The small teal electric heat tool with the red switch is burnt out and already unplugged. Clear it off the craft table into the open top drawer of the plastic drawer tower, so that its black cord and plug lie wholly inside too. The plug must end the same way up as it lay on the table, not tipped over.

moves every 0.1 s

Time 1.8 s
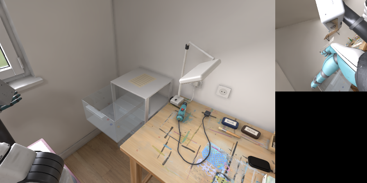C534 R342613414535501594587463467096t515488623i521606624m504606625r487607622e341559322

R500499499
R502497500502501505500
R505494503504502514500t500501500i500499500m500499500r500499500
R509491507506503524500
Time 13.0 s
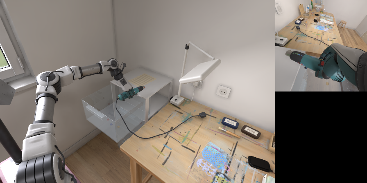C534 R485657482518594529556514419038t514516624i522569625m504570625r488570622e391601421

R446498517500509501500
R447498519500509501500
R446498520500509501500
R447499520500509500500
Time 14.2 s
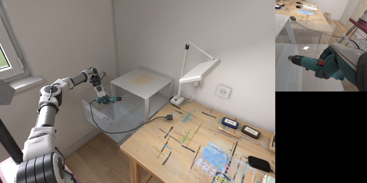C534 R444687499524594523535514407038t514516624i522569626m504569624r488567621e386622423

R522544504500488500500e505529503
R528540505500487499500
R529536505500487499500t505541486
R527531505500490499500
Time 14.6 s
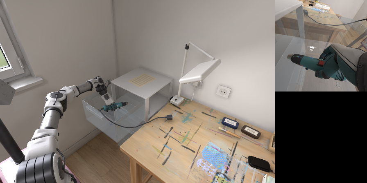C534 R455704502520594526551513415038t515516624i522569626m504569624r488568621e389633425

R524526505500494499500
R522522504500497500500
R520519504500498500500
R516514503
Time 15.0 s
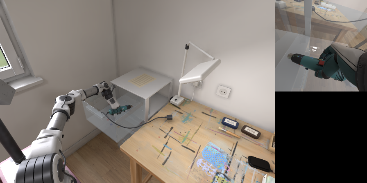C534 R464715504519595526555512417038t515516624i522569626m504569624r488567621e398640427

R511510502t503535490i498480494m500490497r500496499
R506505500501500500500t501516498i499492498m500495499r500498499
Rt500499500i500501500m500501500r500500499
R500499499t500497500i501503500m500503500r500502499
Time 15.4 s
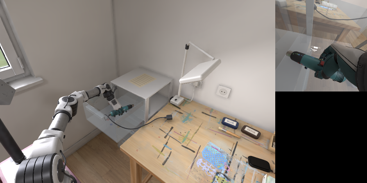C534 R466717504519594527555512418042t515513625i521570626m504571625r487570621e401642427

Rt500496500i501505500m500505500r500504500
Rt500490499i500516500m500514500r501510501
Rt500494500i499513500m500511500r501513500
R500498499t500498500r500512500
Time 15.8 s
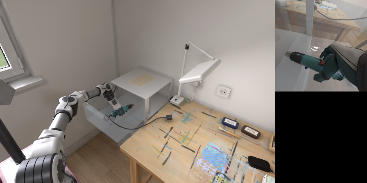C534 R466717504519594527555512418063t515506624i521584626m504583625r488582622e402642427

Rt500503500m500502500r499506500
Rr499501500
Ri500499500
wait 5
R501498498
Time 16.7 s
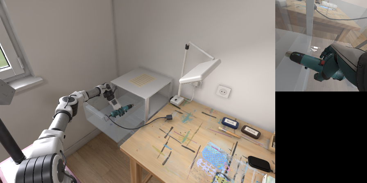C534 R466717504519594527555512418060t515509624i521584626m504584625r487585622e402642427

hold
hold
hold
R498489496
R495476494500499500500
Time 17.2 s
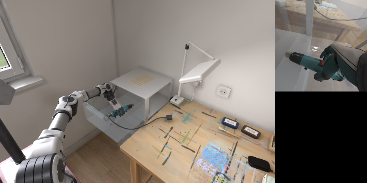C534 R466716504519594527555512418060t515509624i521584626m504584625r487585622e400641427

R490460493498493501500e474476496
R487449493496487502500e469468493
R484441495495482502500e470462491
R483438497493478502500
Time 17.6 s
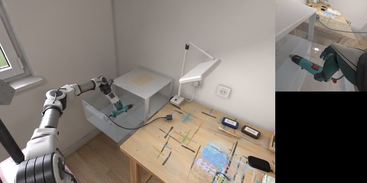C534 R461696501512596525568511427060t515509624i521584626m504584625r487585622e388628424

R483438497492475502500
R487440496492475501500
R497449493491475500500
R510460489491474500500t500501500e492469490
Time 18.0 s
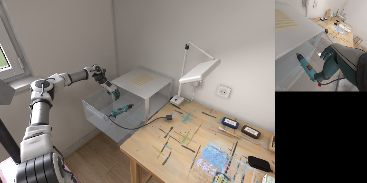C534 R456673500502599516590505456060t515509624i521584626m504584625r487585622e380610419

R525473484491473499500
R538485479491473498500t500502500
R548493476491473497500t500501500
R554498474492473497500
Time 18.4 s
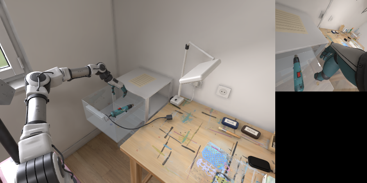C534 R470665492500600503600500493059t515510624i521584626m504584625r487585622e381597416

R557501473492473496500
R556501472493473495500t500501500r500499500
R557501472494473493500i500499500m500499500
R555500473494473493500i500500499m500500501
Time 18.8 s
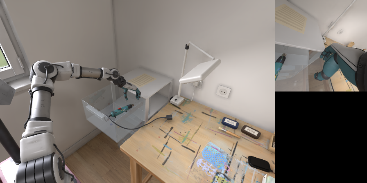C534 R494666480508599493594495533058t515511624i521584626m504584625r487584622e395582415

R556501472495474493500i500499500m500499500
R557501471496474492500r500499500
R552501473497475492500
R549500475497476493500
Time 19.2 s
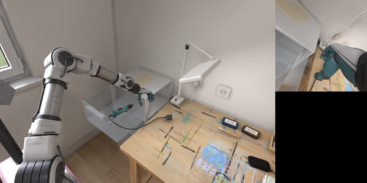C534 R514668469520598491577490563057t515511624i521583626m504583625r487584622e423565406

R547500476498478493500
R546500476499478493500e583482459
R545502477500477492500m500499500e579491458
R543508480500475492500e579501457
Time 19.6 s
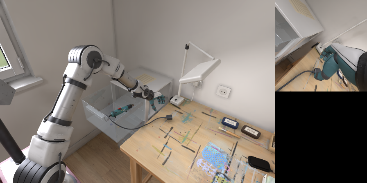C534 R537669458535594497547485587057t515511624i521583626m504583625r487583622e456557390

R537513485501475492500e574510459
R526515491502480494500
R514513496502486496500
R505508499501493499500
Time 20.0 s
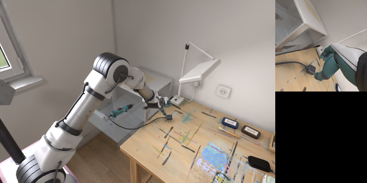C534 R549674455543590509519481596056t515511624i521583626m504582625r487583622e478561377

hold
hold
hold
R499498499
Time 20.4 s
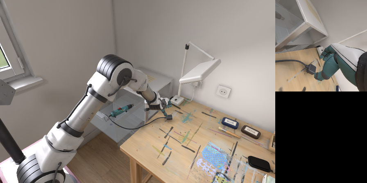C534 R549675455543590511517481597056t515511624i521583626m504582625r487583622e481562376

Rt500501500i500498500m500499500r500499500
R500501502498498501500t500505500
R501505505495496502500t500501500i500499500
R504512505494496503500
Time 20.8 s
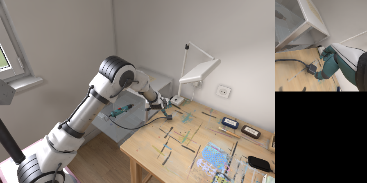C534 R550677455541591509514484598052t515514624i521581626m504581625r487582622e483563374

R508517505495496503500
R509521503
R508520502499499500500
R505517502
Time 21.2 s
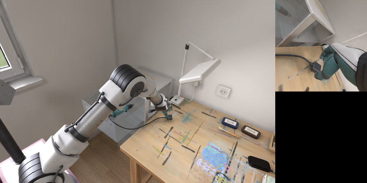C534 R553685457538592506511489599054t515512624i521581626m504581625r487582622e492571374

R506514501500500500500
R505512501
R503507500
R500504500
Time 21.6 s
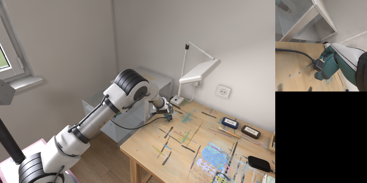C534 R556691457538592505511490599054t515512624i521581626m504581625r487582622e494576375

hold
hold
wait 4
R498498500
hold
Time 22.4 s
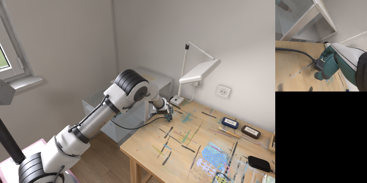C534 R556691457538592506511489599054t515512624i521581626m504581625r487582622e494576375

hold
R499499500t500502500i500498500m500498500r500498500
R499500500t500504500m500499500r500494500
Rt500510499i500494499m500497499r500494500
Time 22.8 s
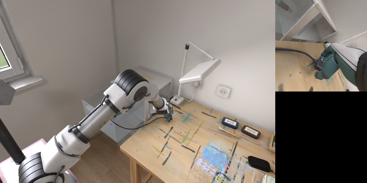C534 R556692458538592506511489599049t515515624i521579626m504580625r487578622e494577375

Rt500504500i500495500m500495500r500495500
Rt500503500i500495500r500495500
Rt500502501i500496501m500496501r500495500
Ri500495500m500495500r500495500
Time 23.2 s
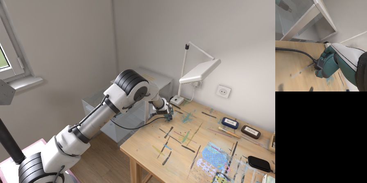C534 R556692458538592506511489599038t515520624i521573626m504575625r487572622e494577375

Rt500503500i500494500m500495500r500495500
Rt500504500i500493500m500495500r500495500
Rt499500500i500499500m500495500r500495500
Rt500506499i500497499m500499499
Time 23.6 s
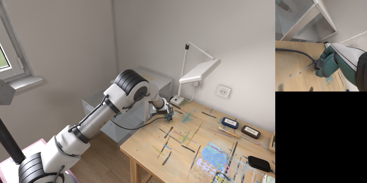C534 R556692458538592506511489599034t515520625i521569626m504570626r487566622e494577375

Rt501514497i500493498m500498499
Rt501520495i500490497m500497498r500499500
R499496501t501518496
R500485503500502500500t501518495i499489497m500494498r500498500
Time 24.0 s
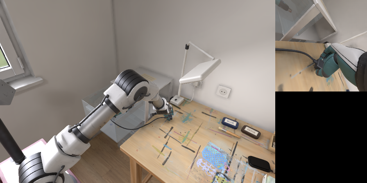C534 R556691458538592505511490599031t515523624i521569625m504571625r487565622e494577375

R501472506500504500500t502518496
R502457511500507500500t502519495i499488497
R503449515500511500500t502520495i500487497
R504445521500514499500
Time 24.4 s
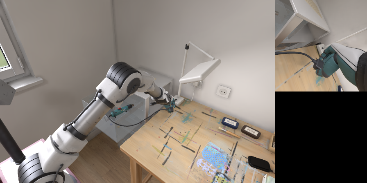C534 R557674463538592501524489597031t515523624i521569626m504570625r487564622e488569376

R506445525500516499500
R508449528500517500500
R509450530500518500500
R508451532500519499500
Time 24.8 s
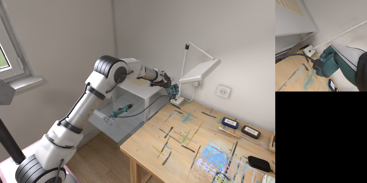C534 R561653474537593491547490588031t515523624i522568626m504570625r487564622e475566386

R507452533499520499500
R504452535499519499500
R497456534500517499500
R481465533500512499500
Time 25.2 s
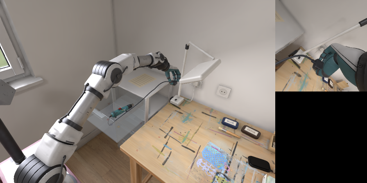C534 R563636486534593482566490574031t515523624i522568626m504570625r487564622e469576399

R464478530500506499500
R453494520500498498500
R447506513500492499500
R446514507500489500500
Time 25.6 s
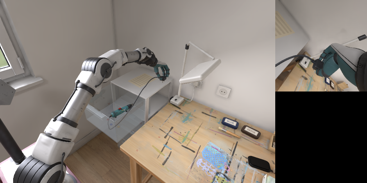C534 R543634496535592483564490576031t515523624i522568626m504570625r487564622e458573404

R445519506500487500500e473475493
R446519504500487500500
R446519504500487500500
R445518505500487500500
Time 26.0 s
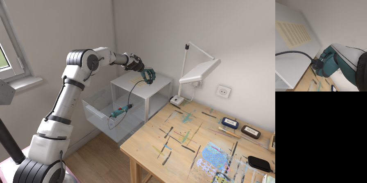C534 R520643499538592490549489587031t515523624i522568626m504570625r487564622e446564401

R446518505500487500500
R447518504500488501500
R447518504499488501500
R447518504499488500500
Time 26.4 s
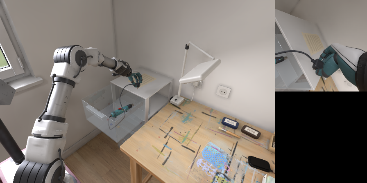C534 R498651502539592497532490594031t516523624i522568626m504570625r487564622e434560401

R447518504500487500500
R446519504500487501500
R446519504500487501500
R447521505500488500500
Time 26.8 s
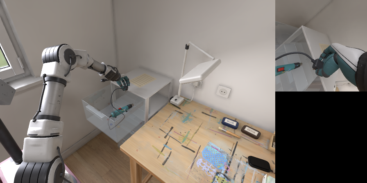C534 R475660505539592504514489598031t515523624i522568626m504570625r487564622e423560402

R451524505500489500500
R454532506500491500500
R465538506500495500500
R473547507
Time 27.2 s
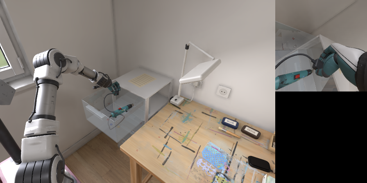C534 R458675508538592508503490599031t515523624i522568626m504570625r487564622e409567408

R482552508500501500500
R490552509500503500500
R495551510500504500500
R501548515501504500500
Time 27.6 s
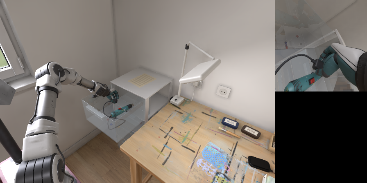C534 R455694512538592506507490599031t515523624i522568626m504570625r487564622e399586417

R506543521501504500500
R512533526
R516524529500502500500t503520495i498487496
R518518529
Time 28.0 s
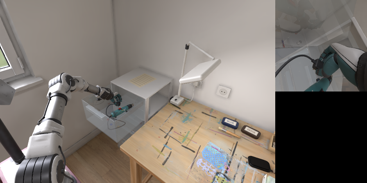C534 R460711524539592504511490599031t515523624i521568626m504570625r487564622e405605425

R516514526
R510508517
R506504510
R502504503501500500500
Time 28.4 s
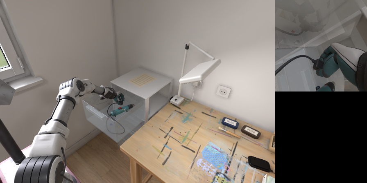C534 R464714531539592505511490599031t513523624i520568625m504571625r487564622e415613428

hold
hold
Rt507520495
hold
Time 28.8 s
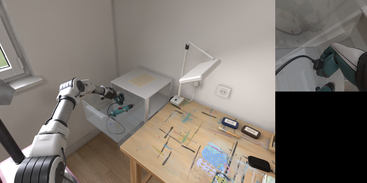C534 R464714531539592505512490599031t513523624i520568625m504571625r487564622e415613428

hold
hold
hold
hold
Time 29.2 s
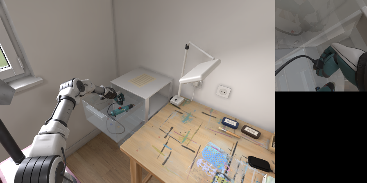C534 R464714531539592505511490599031t514523624i520568625m504571625r487564622e415613428

hold
hold
hold
hold
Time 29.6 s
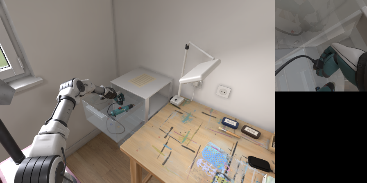C534 R464714531539592505511490599031t514523624i520568625m504571625r487564622e415613428

hold
hold
R499500499
R498498499t506515497i500490498m500495499
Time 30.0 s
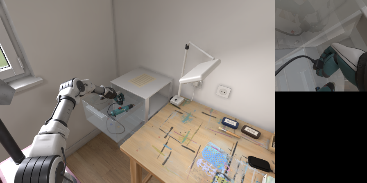C534 R463714531539592505512490599031t514523624i520568625m504571625r487564622e415613428

Rt502505499i500497499m500498500
Rt499499500i500501500m500501500r500501500
Rt499497500i500503500m500503500r500504500
Rt500496500i500505500m500505500r500506500
